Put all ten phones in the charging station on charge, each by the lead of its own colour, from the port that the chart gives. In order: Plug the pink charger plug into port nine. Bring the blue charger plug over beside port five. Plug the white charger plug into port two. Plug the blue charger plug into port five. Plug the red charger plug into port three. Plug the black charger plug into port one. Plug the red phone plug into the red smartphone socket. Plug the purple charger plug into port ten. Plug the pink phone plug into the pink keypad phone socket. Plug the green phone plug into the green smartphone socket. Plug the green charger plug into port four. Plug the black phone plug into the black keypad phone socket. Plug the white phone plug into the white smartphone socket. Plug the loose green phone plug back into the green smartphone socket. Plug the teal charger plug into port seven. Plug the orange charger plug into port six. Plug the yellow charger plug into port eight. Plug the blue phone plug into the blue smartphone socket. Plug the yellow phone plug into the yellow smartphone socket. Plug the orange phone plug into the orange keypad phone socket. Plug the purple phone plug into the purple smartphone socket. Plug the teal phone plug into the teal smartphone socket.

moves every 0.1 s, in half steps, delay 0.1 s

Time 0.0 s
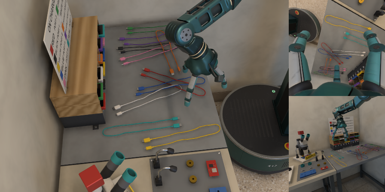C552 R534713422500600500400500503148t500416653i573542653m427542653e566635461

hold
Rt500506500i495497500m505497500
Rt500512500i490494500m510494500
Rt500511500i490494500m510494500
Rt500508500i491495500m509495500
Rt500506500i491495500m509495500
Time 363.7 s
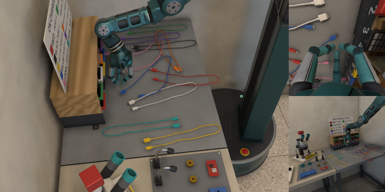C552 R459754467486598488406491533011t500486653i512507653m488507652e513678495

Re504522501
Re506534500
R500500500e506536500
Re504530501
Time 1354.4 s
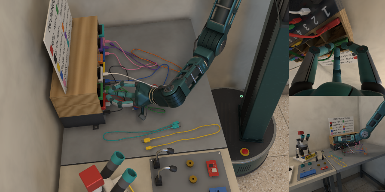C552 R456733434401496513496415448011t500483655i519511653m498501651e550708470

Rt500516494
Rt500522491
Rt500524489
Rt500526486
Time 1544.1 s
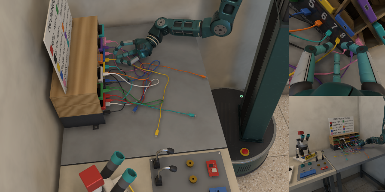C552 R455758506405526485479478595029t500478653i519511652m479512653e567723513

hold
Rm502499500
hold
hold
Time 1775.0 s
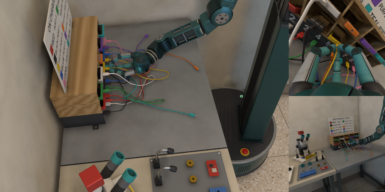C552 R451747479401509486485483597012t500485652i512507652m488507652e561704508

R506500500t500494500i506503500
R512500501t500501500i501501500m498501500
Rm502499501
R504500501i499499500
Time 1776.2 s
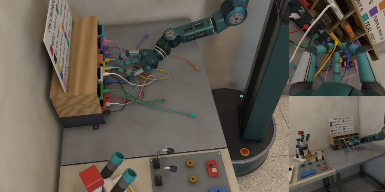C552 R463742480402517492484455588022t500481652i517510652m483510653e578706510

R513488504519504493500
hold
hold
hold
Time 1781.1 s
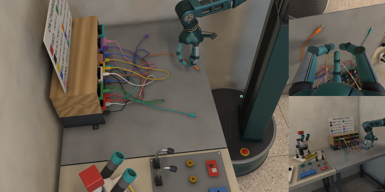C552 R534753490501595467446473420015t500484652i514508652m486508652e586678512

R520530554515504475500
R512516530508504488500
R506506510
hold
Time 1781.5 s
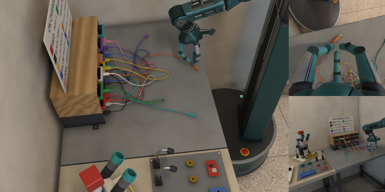C552 R538757497512596474442485420015t500484652i514508652m486508652e582678511

hold
hold
hold
Ri505503499
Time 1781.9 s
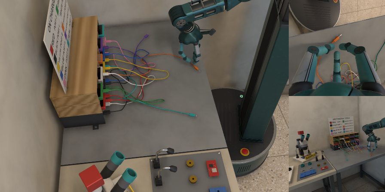C552 R538757497512596474442485420016t500484652i514508652m486508652e582678511

hold
Ri505503500
Ri507504501
Ri507504501
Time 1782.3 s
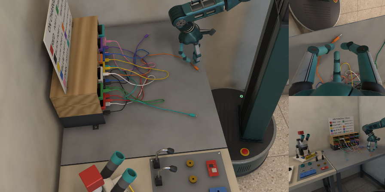C552 R538757497512596474442485420020t500484652i520511651m486508652e582678511

Ri507504501
Ri506504501
hold
hold
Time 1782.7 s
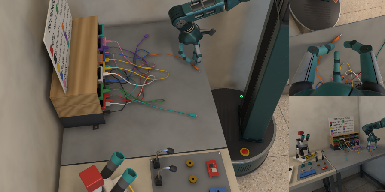C552 R538757497512596474442485420027t500484652i528516653m486508652e582678511

hold
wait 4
R504512499506492502500
R511524497511484505500
R514528496515482506500
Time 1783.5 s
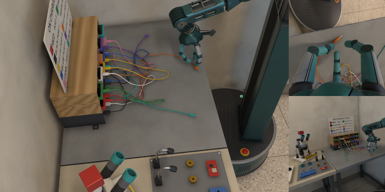C552 R539760497512597478447488416027t500484652i528516653m486508652e582678511

R514528496517484507500
R509526496518490509500
R505522497516496511500
R502516499510500507500
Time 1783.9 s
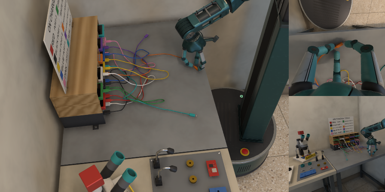C552 R541765496507599492455496411027t500484652i528516653m486508652e582678512

R500512500503500503500
R498508499
R498508499
hold
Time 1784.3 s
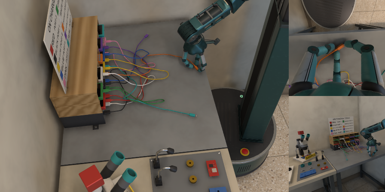C552 R541766496505600493455496411027t500484652i529516652m486508652e582678511

hold
Ri501500501
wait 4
Rt500506501m505497501
Ri500500501m505497500
Rm503498500
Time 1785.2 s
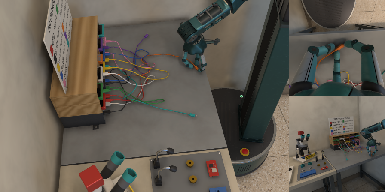C552 R541766496506600493455496411023t500487653i529517652m488507653e582678511

Rt500499501m499501501
Rt500501500m502499500
Ri498499500m503498500
hold
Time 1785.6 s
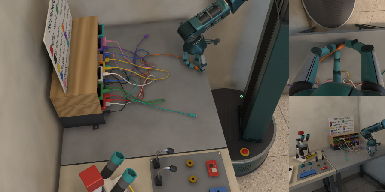C552 R541766497505600493455497411021t500489653i529517653m490506653e582678511

hold
Ri499499500
Ri499499499
hold
Ri498499499m501499500
hold
R500500500496500499500i499500500
R500492500493500496500
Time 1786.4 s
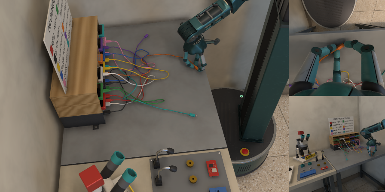C552 R541766496505600494455497411019t500489653i528516652m491505653e582678512

R498480501488500492500t500502500i501501501
R497472503482500489500t500503500m502499500
R499480502486500492500t500504500m503498500
Rm504498499
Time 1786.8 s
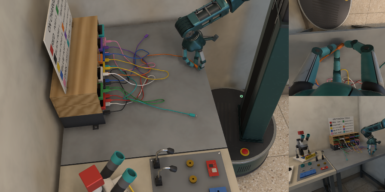C552 R540762497511598484454490412020t500490654i529516653m490506654e583678511

Rt500504500
Rt500505499
hold
hold
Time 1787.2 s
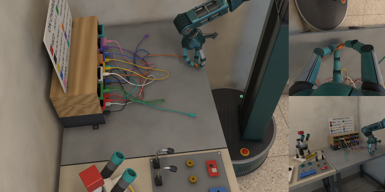C552 R540761496511598483454490412019t500491655i529517653m490506655e583678512

hold
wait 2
Ri493496500
Rt500505499i495497501
Ri495497501
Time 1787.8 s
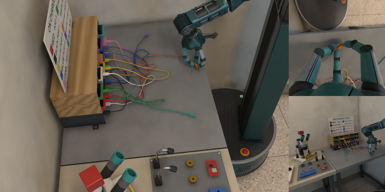C552 R540761496511598483454490412016t500491656i525514653m490506655e583678512

Ri494497500
Rt500505499i493496499
Ri493496499
Ri492496498
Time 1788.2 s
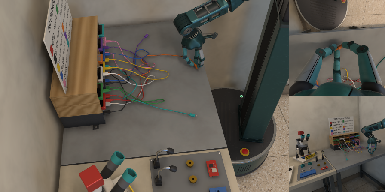C552 R540761496511598483454490412013t500492657i521512654m489506655e583678512

hold
hold
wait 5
Ri503502500
Rt500505499i505503500
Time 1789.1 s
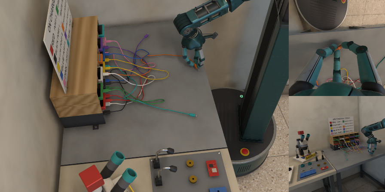C552 R540761496511598483454490412013t500492657i521512654m489506655e583678512

Ri505503500
Rt500505499i502501500
Rt500505499i499499500
Ri497498500
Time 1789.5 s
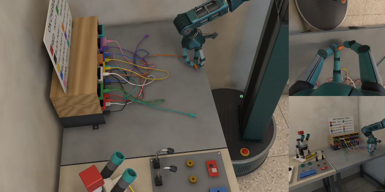C552 R540761496511598483454490412015t500493658i524514654m489506655e583678512

hold
hold
hold
R488484478497500503500
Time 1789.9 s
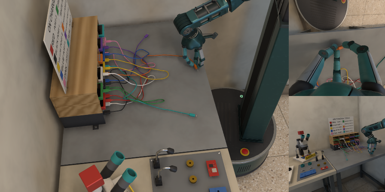C552 R540761496511598483454490412014t500493658i522513654m489506655e583678512

R476468454493500510500t500505499
R465456440481504522500
R461454439470510533500t500506498
R456450444464518538500
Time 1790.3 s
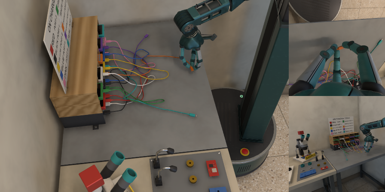C552 R532752483492594468454468417013t500494658i522513654m489507655e586678513

R455452454464524533500
R470468473476518520500
R488488490490506507500
hold
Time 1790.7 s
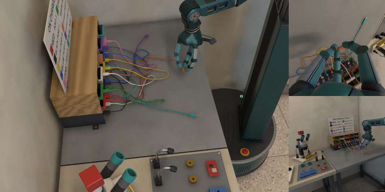C552 R526746478477587457451451428013t500494658i522513654m489507655e591677515

hold
hold
hold
hold
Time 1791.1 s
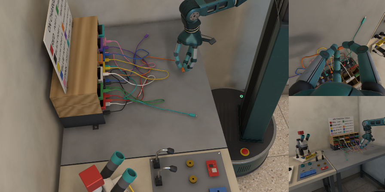C552 R526746478477587456451451428013t500494658i522513654m489507655e591677515

hold
hold
R479484488490508507500
R457466475480516513500
R442454471471524515500
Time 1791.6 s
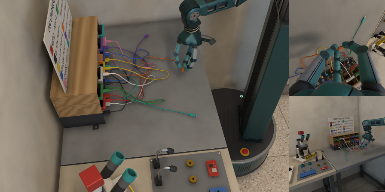C552 R523744476473584453450446432013t500494658i522513654m489507655e591677515

R433452473465530515500
R426456481461536514500
R424460491457540511500
R420468502457544506500
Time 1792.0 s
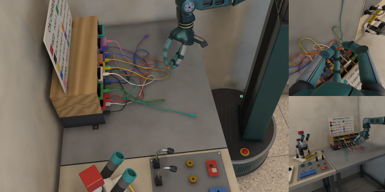C552 R506733471450564441443425466013t500494658i522513654m489507655e589678512

R416474510455548504500
R416480518454550500500
R415484522453550497500
R413492521454546493500
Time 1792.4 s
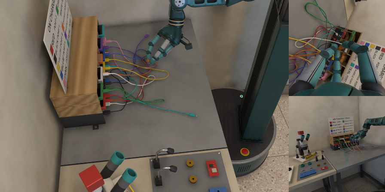C552 R490728473431546444440421508013t500494658i522513654m489507655e583678510

R412498519457542492500
R410506516460538489500
R411512512463534485500
R412512510467530484500
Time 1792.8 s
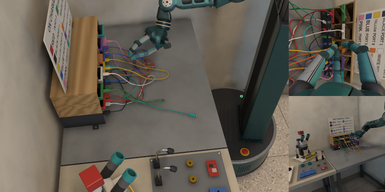C552 R471728477419536454443434550013t500494658i522513654m489507655e569678510

R415510507473524486500
R429506501480516488500
R447502497490508491500
R469500498
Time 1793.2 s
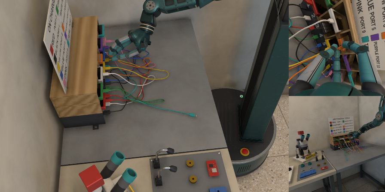C552 R454730478415536461447450569013t500494658i522513654m489507655e553675511

R490500499
R502500501500500500500
hold
R500500500
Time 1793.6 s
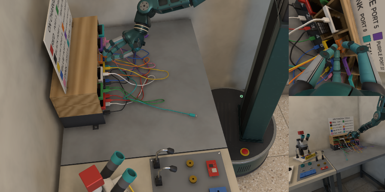C552 R451730478415537461447451569013t500494658i522513654m489507655e551674511

hold
hold
hold
hold
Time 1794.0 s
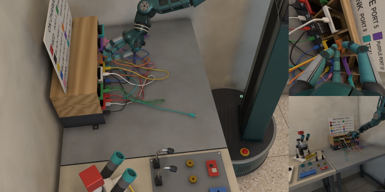C552 R451730478416537461447451569013t500494658i522513654m489507655e551674511

R492496500500496500500
R485492500501494498500
R487488501
R498486499
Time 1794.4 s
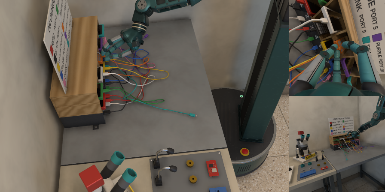C552 R449728478417538459445452568013t500494658i522513654m489507655e548673511

R504484499
R506484500
R508484500
R506486502
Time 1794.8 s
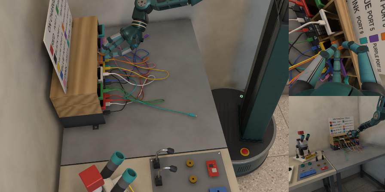C552 R450725478417538459445452568013t500494658i522513654m488507656e551674511

R504492501
R500496500
hold
hold
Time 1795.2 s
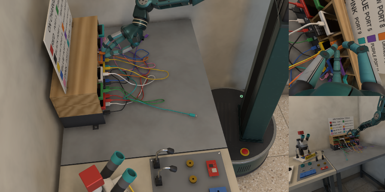C552 R451724478417538459445452568013t500494658i522513654m488507656e552674511

hold
hold
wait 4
R504494501
R504486501
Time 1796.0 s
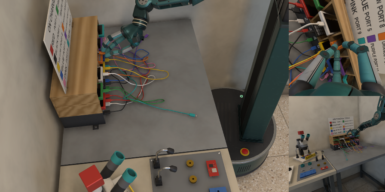C552 R451724478417538459445452568013t500494658i522513654m488507656e552674511

R504482501
R502482501
R502486499
R500490500499498502500
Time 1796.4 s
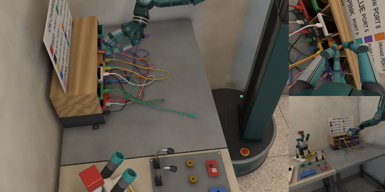C552 R452721479417538459445452568013t500494658i522513654m488507656e554675511

R500494500
hold
hold
hold
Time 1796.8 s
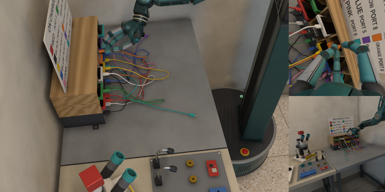C552 R452720478417537458444452568013t500494658i522513654m488507656e554675511

hold
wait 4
R504502499
R506504500
R506504500
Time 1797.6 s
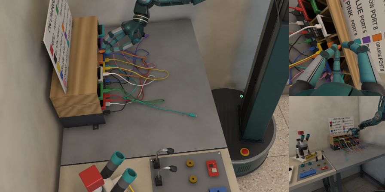C552 R452720478417537458444451568013t500494658i522513654m488507656e555675511

hold
hold
hold
R516506502
R534516503498502499500
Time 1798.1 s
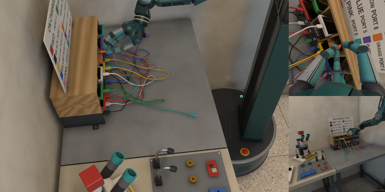C552 R454721479417537458444451568013t500494658i522513654m488507656e556675511

R545532502495512503500
R543542502492520506500
R523542500495514505500
R500532500
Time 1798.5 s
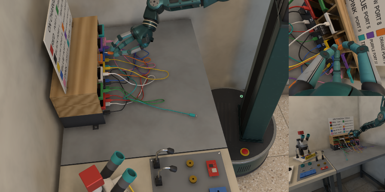C552 R461727479413534465452453574013t500494658i522513654m488507656e565677510

R490516499
hold
hold
hold
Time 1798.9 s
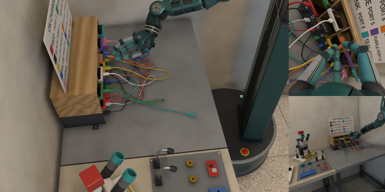C552 R460730479412533465452453574013t500494658i522513654m488507656e563677510

hold
hold
hold
hold
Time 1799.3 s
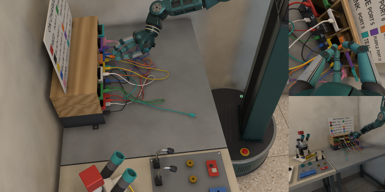C552 R460730479412533465452453574013t500494658i522513654m488507656e563677510

hold
R502500501
hold
Ri494497499
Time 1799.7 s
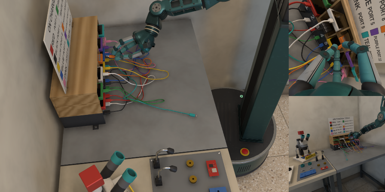C552 R460730479412533465452453574013t500494658i522513654m488507656e563677510

hold
Rt500505498i495497499
Rt500506498i495497499
Ri495497499
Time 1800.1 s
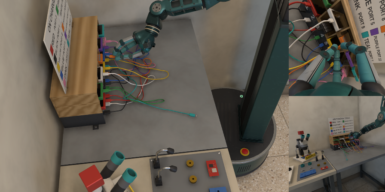C552 R460730479412533465452453574009t500494658i517510653m488507656e563677510

hold
hold
hold
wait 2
R494498498506500485500
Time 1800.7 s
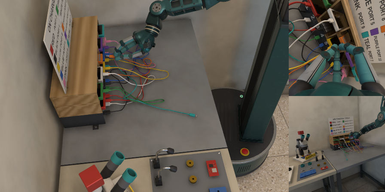C552 R460730479412533465452453574005t500495658i512507652m488507656e563677510

R490496497512500472500
R488494497514500466500
R491498495513500468500
R492498498510500480500
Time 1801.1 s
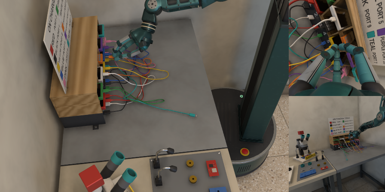C552 R459730478422554469443458570005t500495658i512507652m488507656e558676510

R496500499
R500500500501500498500
hold
hold
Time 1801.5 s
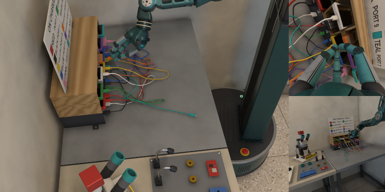C552 R458730478424558470441459570005t500495658i512507652m488507656e556675509

hold
hold
hold
hold
Ri504502500
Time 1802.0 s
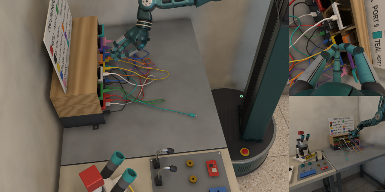C552 R458730479424558470441459570005t500495658i512507652m488507656e556675509

hold
hold
Ri504502499
Ri504502499
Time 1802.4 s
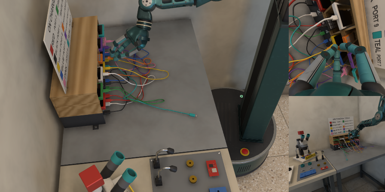C552 R458730479424558470441459570008t500495658i516509652m488507656e556675509

hold
Ri504503500
hold
hold
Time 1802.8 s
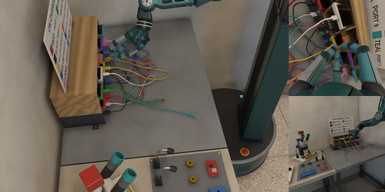C552 R458730479424558470441459570012t500495658i521512651m488507656e556675509

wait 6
Ri506503501
hold
Ri506503500
Ri506503500
